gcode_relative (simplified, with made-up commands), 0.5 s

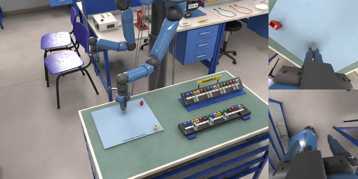R 271 -400 -7, 0 0 -100, -42 -91 0, 94. L 641 164 57, 0 0 -100, 100 2 0, 11. Base. Camera 1577 903 1148, -64 -45 -62, -55 83 -3

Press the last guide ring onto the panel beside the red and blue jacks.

T2 G91 G1 X-7.9 Y24.8 Z10.4 A0.0 B-0.4 C-1.4 S0.0
